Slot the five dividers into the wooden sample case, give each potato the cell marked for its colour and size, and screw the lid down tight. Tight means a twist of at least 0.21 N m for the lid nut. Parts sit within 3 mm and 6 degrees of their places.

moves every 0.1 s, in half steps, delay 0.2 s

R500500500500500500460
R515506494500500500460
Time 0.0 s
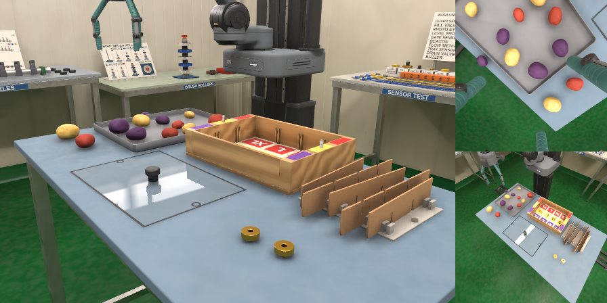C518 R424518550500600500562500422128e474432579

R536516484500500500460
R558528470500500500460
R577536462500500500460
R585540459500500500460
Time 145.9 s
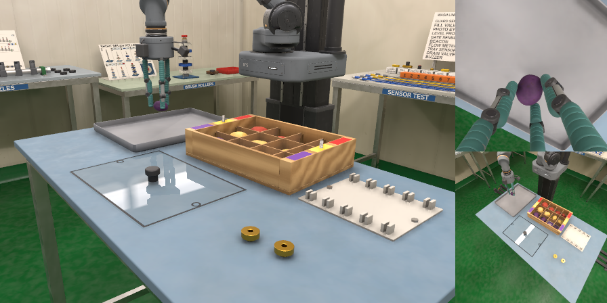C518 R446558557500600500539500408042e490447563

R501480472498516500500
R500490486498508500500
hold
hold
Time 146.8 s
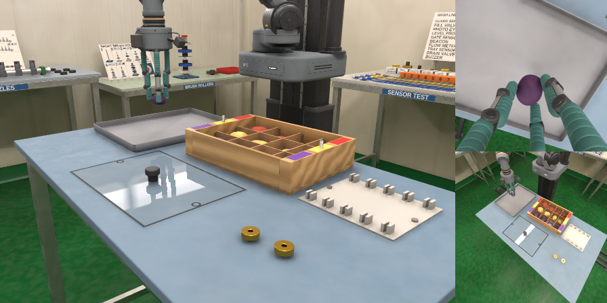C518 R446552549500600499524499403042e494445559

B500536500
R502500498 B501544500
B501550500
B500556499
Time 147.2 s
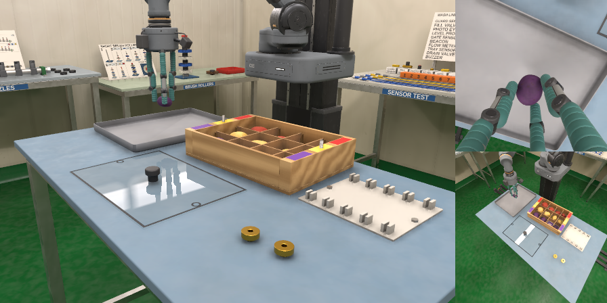C518 R453553541500600499524499403042e501445551

B500561499
B501565500
B501569500
B500570500
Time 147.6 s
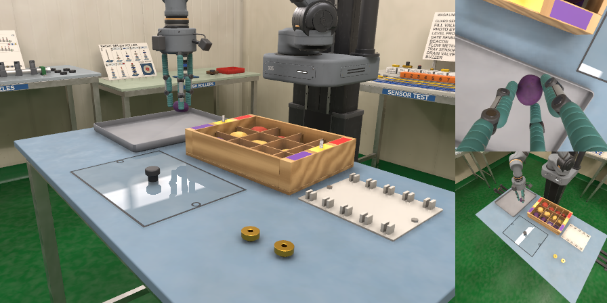C518 R468553522500600499524499403042e515445532

B500570499
B501569499
B501568500
B500564500
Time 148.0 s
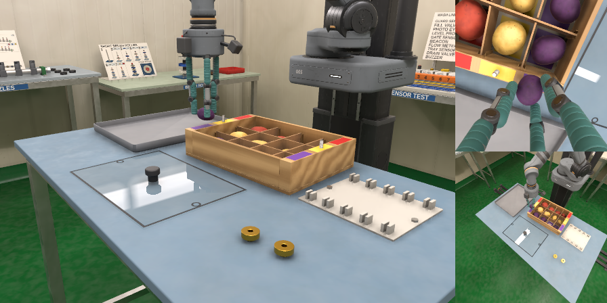C518 R487552498500600500524500403042e534445509

B500560500
B501554500
B501548500
B500540499
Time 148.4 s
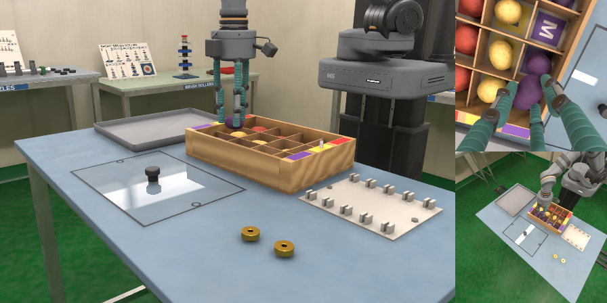C518 R504552476500600500524500403042e551445487

B500533499
B500524500
B500515500
hold
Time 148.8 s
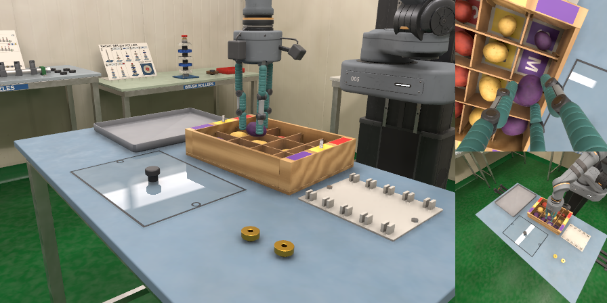C518 R515552462500600500523500403042e563445473

hold
hold
hold
hold
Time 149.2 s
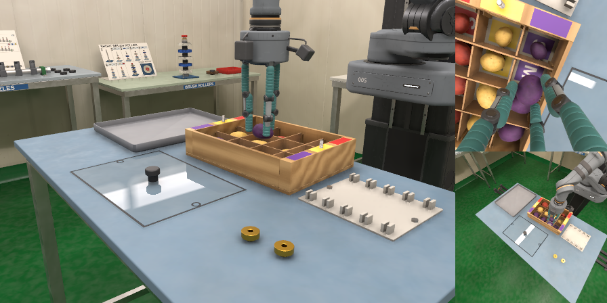C518 R517553460500600500523500403042e565445470

R502516498
R502532500
R502538500
R502534500
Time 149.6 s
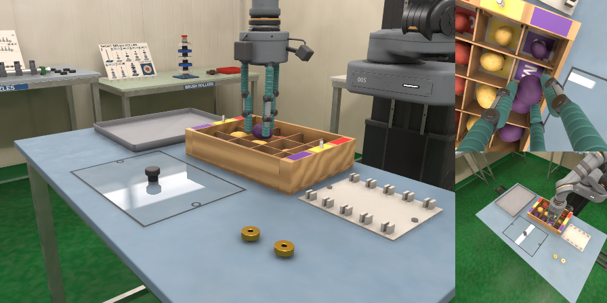C518 R517554460500600500523500403042e564445470

R500528498
R500524500500500500515
R500514500500500500506
R500506500
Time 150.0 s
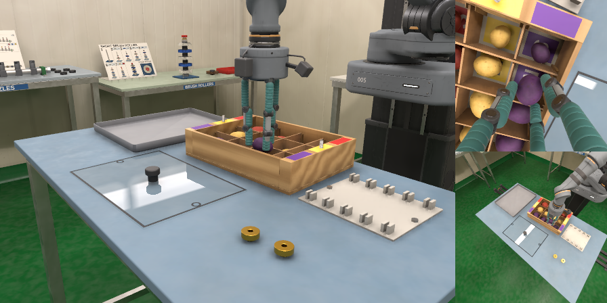C518 R518561460500600500523500403042e561449469

hold
R500500500
hold
hold
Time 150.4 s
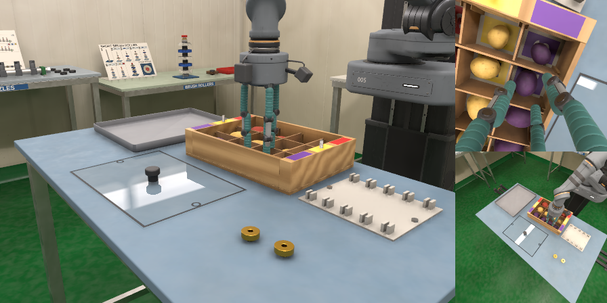C518 R518563460500600500523500403048e561450469

hold
hold
R500500502
hold
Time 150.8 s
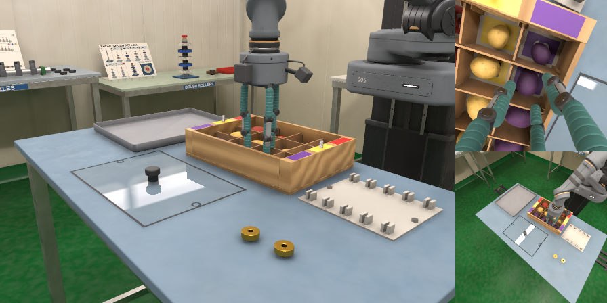C518 R518563460500600500523500403048e561450469

hold
hold
R494472499
R486444498500500500503
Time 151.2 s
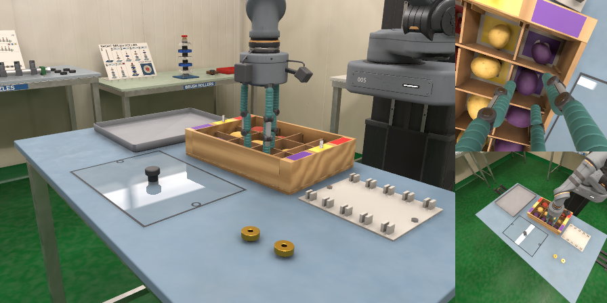C518 R518563460500600500523500403048e561450469

R458434493
R431440488
R405464482
R392488480
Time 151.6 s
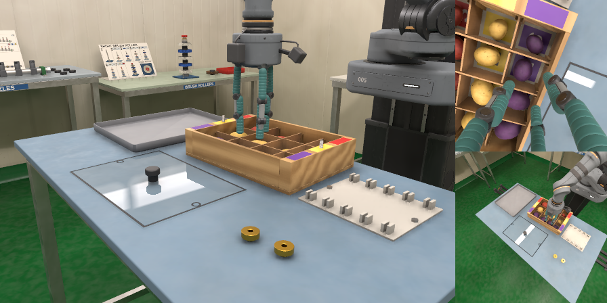C518 R512552459500600500523500403051e561446469

R388508480
R390518480
R392528480
R392534480
